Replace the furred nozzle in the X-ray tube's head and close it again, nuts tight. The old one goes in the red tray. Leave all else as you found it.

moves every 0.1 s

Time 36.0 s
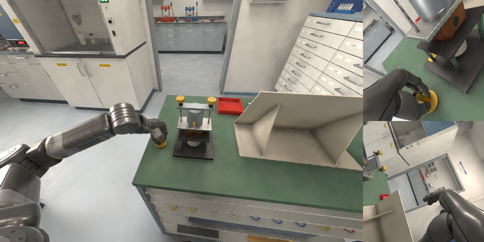C540 R582520285524576560451456575096t515488623i523606624m506606625r490540566l479539560e632540205 L474609345500600500448500415005t515463624i524443625m506443625r490457556l478458551e388579299 E518537

R459527520483508518500e495475541
R460529516483509516500e493477539
R463530512483511515500e491478536
R466530509484512513500e489479534
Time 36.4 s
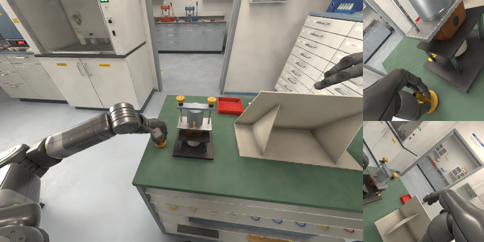C540 R566532292510592539469466589096t515488623i523606624m506606625r490540566l479539560e630531221 L474609345500600500448500415005t515463624i524443625m506443625r490457556l478458551e388579299 E518537

R469529507485513511500e487479532
R472528505486513509500e486481530
R475526503488514507500e485482529
R478525502489515505500e485483528
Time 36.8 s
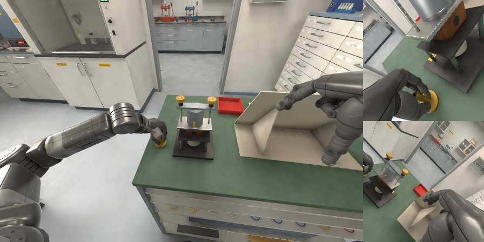C540 R554543294502598519489482598096t515488623i523606624m506606625r490540566l479539560e625523232 L474609345500600500448500415005t515463624i524443625m506443625r490457556l478458551e388579299 E518537

R481524501491515504500e485484525
R484523501492514503500e483485523
R486521500494514502500e484487521
R488519500495513502500e484488519
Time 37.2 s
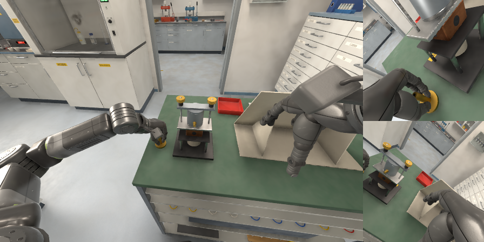C540 R547553294499600507509494599096t515488623i523606624m506606625r490540566l479539560e619518242 L474609345500600500448500415005t515463624i524443625m506443625r490457556l478458551e388579299 E518537

R490518499496513501500e484489518
R492516499497512500500e485489516
R493515499497511500500e485490514
R495512499498510500500
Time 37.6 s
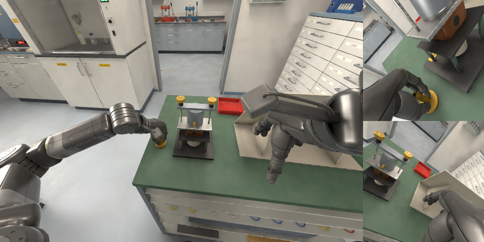C540 R543561294499600501528499596096t515488623i523606624m506606625r490540566l479539560e613513248 L474609345500600500448500415005t515463624i524443625m506443625r490457556l478458551e388579299 E518537

R496511499499509500500
R497509499499508499500
R498508499499507499500
R499506499500506499500
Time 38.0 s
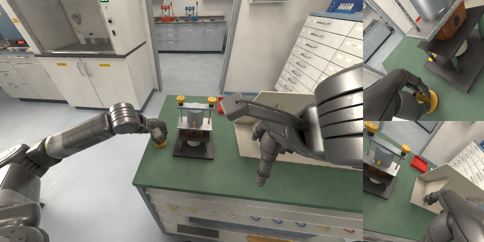C540 R541565294500600500539501592096t515488623i523606624m506606625r490540566l479539560e609511252 L474609345500600500448500415005t515463624i524443625m506443625r490457556l478458551e388579299 E518537

R499505499500505500500
R499503499500503500500
R500502499500502500500
hold
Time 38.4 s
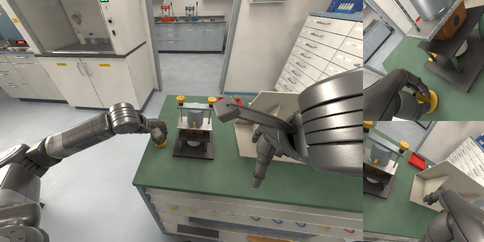C540 R541566294500600500543500590096t515488623i523606624m506606625r490540566l479539560e607511254 L474609345500600500448500415005t515463624i524443625m506443625r490457556l478458551e388579299 E518537

hold
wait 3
R501499499 Lt503488496
hold
hold
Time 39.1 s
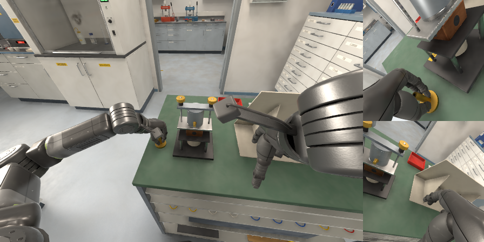C540 R541566294500600500543500590096t515488623i523606624m506606625r490540566l479539560e607511254 L474609345500600500448500415005t515463624i524443625m506443625r490457556l478458551e388579299 E518537

hold
L500500500500501500500
L500499502500503500500
L500497505500506500500
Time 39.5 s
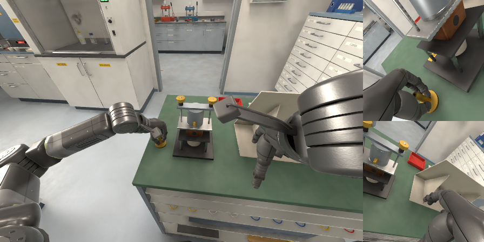C540 R541566294500600500543500590096t515488623i523606624m506606625r490540566l479539560e607511254 L474609345500600500446500416005t515463624i524443625m506443625r490457556l478458551e388579299 E518537

L499495508500509500500
L500491509500513500500e498492501
L500487509500516500500e498488503
L502482509501519500500e499486505
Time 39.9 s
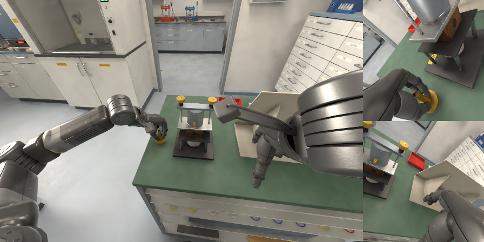C540 R541566294500600500543500590096t515488623i523606624m506606625r490540566l479539560e607510254 L474606349500600499432499427005t515463624i524443625m506443625r490457556l478458551e388576299 E518537

R501499498 L502478509501521500500e501486507
L503471508501524500500e505485510
L504466507500526500500e508483513
L505460506500529500500e512481517
